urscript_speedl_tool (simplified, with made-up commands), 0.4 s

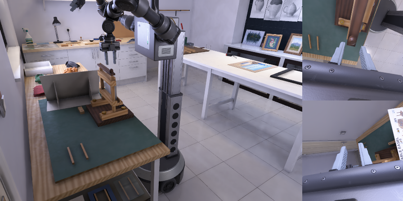R -553 21 1531, -27 51 -82, -26 78 57, 30. L -241 318 1195, 0 100 0, 86 0 51, 38. Base. Camera 736, 1 43 90, 100 -1 0

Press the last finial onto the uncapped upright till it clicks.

right: speedl(in_tool([-0.011, 0.020, 0.007, -0.03, 0.00, 0.11]), a=5)
right: rq_move(140)
left: speedl(in_tool([-0.006, -0.011, -0.015, 0.03, 0.04, -0.11]), a=5)
left: rq_move(168)
set_base([0.000, 0.000, 0.000])
